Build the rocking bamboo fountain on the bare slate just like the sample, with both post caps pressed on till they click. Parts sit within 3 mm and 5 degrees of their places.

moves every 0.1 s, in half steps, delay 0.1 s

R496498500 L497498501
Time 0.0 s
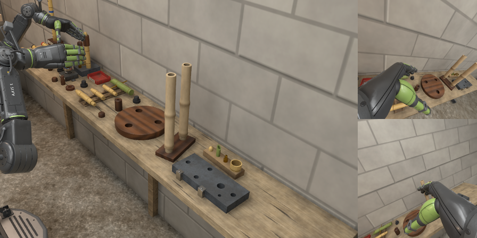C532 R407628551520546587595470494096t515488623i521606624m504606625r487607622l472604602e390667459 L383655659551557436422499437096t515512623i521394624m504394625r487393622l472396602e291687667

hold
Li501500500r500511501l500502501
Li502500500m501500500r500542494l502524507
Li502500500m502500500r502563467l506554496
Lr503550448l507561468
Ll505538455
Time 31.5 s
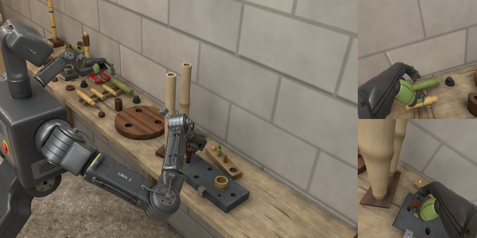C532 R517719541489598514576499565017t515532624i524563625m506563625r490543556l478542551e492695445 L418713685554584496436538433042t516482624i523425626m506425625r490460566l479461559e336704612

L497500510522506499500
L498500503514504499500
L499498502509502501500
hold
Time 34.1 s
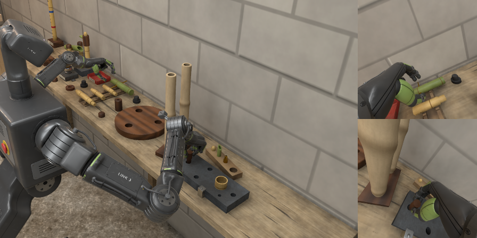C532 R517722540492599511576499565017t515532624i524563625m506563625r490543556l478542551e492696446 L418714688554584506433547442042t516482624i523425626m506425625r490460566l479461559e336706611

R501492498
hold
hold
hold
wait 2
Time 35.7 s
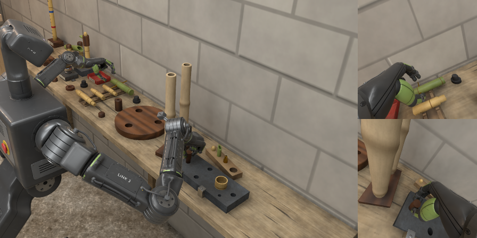C532 R516723541492599513576497565017t515532624i524563625m506563625r490543556l478542551e491697444 L418714688554584506433547442042t516482624i523425626m506425625r490460566l479461559e336706612

R499508497
R499508497
R498510499
R498510499
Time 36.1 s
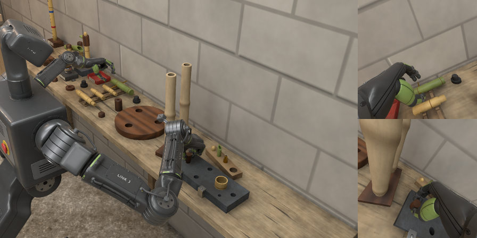C532 R516725541492599513576497565017t515532624i524563625m506563625r490543556l478542551e491698444 L418714688554584506433547442042t516482624i523425626m506425625r490460566l479461559e336706612

R499508497
R499508497
R501508498
R500506500
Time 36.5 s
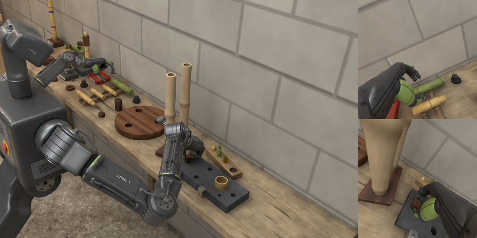C532 R516727541492599513576497565017t515532624i524563625m506563625r490543556l478542551e490699444 L418714688554584506433547442042t516482624i523425626m506425625r490460566l479461559e336706612

hold
R499502497
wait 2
Rt501508498i499496499m500495498
R499500497t501500500i500499500m500499500
Rt500498500i500502500m500502500
R499496497t500496500i500504500m500504500
R500482496t500492500i500508500m500508500r500499502l500499501
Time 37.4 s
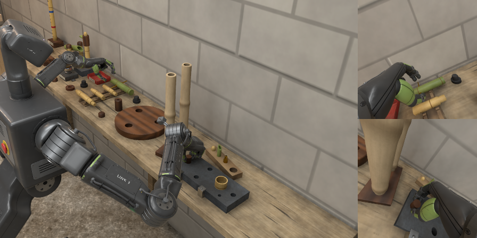C532 R516728541492599513576497565019t515530624i524564625m506563625r490543556l478542551e490699444 L418714688554584506433547442042t516482624i523425626m506425625r490460566l479461559e336706612

R504462493i500508500m500507500r500497503l500500503
R505450491i500503500r500499505l500499504
R510444492498500499500m501501500r500499503l501497504
R532454498497502498500r500500502l501498505
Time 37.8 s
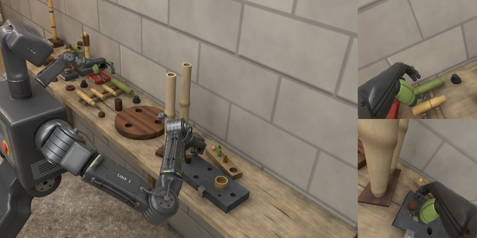C532 R517722540492599513576497565035t515522624i524572625m506571625r490541559l478541554e491697444 L418714688554584506433547442042t516482624i523425626m506425625r490460566l479461559e336706612

R559472507493502496500r500500502
R581488516491502495500r500500502
R594500518491502495500r500500502l500500502
R600506520491502495500r500500502
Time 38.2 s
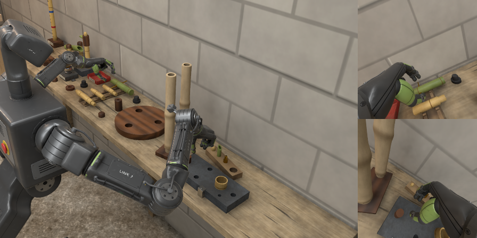C532 R528715541495599509576498564035t515522624i524571625m507571625r490541562l479539558e495693450 L418714688554584506433547442042t516482624i523425626m506425625r490460566l479461559e336706612

R598508519491502495500r500500502
R585516518492502493500r500500502
R568522515492502493500
R538528506r500499501
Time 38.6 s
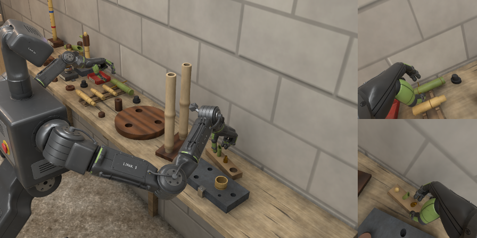C532 R549717545497600502577501564035t515522624i524571625m507571625r490541565l478539560e497690463 L418714688554584506433547442042t516482624i523425626m506425625r490460566l479461559e336706611

R513528501
R500520496
R499506497501500498500
hold
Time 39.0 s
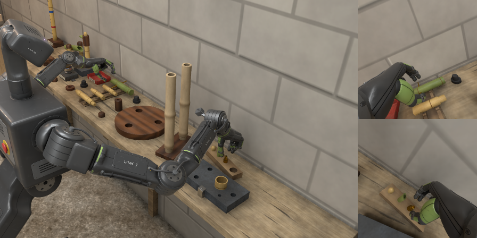C532 R554723546499600500577501563035t515522624i524571625m507571625r490540566l478539560e497691466 L418714688554584506433547442042t516482624i523425626m506425625r490460566l479461559e336706611

hold
hold
R499512495t500506500i500496500m500496500
R498526492501498498500
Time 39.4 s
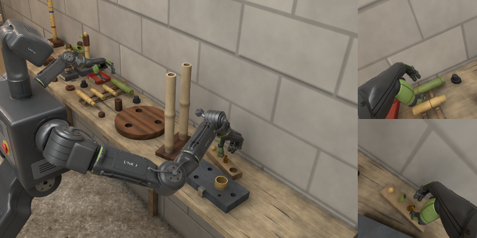C532 R554724546500600500577500563033t515523625i524570625m507570625r490540566l478539560e496691466 L418714688554584506433547442042t516482624i523425626m506425625r490460566l479461559e336706611

R501534491i500496500m500496500
R501532494t500505500i500496500m500496500
R499524497t500504500i500496500m500496500
R498514499t500504500i500496500m500496500
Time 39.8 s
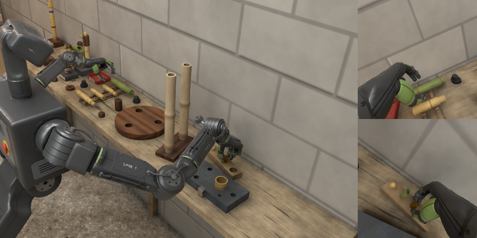C532 R554731545500600500577500564021t515529625i524565625m507565625r490540566l478539560e495694465 L418714688554584506433547442042t516482624i523425626m506425625r490460566l479461559e336706611

R498504499t500505500i500496500m500496500
Ri500496500m500496500
Rt500506499i500496500m500495500
Ri500498500m500495500
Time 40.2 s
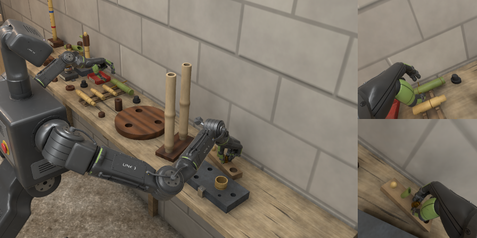C532 R554731545500600501577499564014t515532625i524561625m507561625r490540566l478539560e495694465 L418714688554584506434548442042t516482624i523425626m506425625r490460566l479461559e336706611

Rt500502499i500501500m500498500
Rt501507498i499498499m500499499l501500499
Rt501513496i499495498m499497497r500500498l501500497
Rt502517495i499493498m499494497r500500497
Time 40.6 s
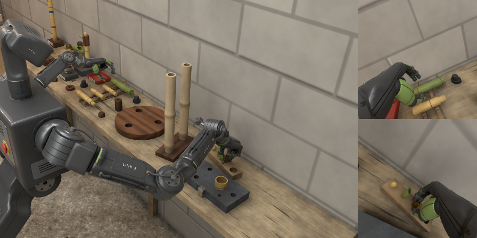C532 R554731545500600500577499564012t515533624i524560625m507559625r490540566l479539559e495694465 L418714688554584506433547442042t516482624i523425626m506425625r490460566l479461559e336706611

Ri499493498r500500497l501500497
Rt501514496r500500497l501500497
R499500497r500500497
R499482497i499493498r500500497l500500498e505488499
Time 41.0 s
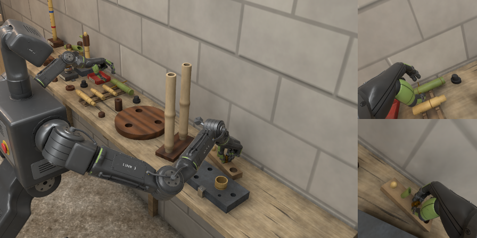C532 R554731545500600500577499564010t515534624i524560625m506558625r490540561l480539555e495695465 L418714688554584506433547442042t516482624i523425626m506425625r490460566l479461559e336706611

R499462497r500500497l500500498e508480498
R500438493501504498500
R496430479500508500500r500501498l500501498
R490428454500516500500
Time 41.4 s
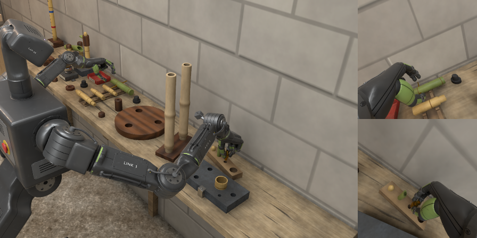C532 R554723544501600501578499562010t515535624i524560625m506558625r491539559l479539553e496691464 L418714688554584506433547442042t516482624i523425626m506425625r490460566l479461559e336706611

R483436427500522500500
R481452407500524500500i498492497r499501499l500501499
R478470399500524500500
R477486393500526500500
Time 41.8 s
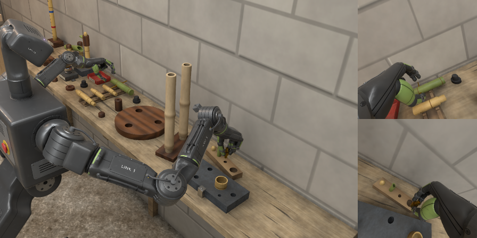C532 R550711529501600501587499550010t515535624i524560625m506558625r490541557l479541552e497688453 L418714688554584506433547442042t516482624i523425626m506425625r490460566l479461559e336706611

R475496392499526502500r500501499l500501499
R476508395499526502500
R477520401499524502500e469470407
R481536414499524502500r500502499
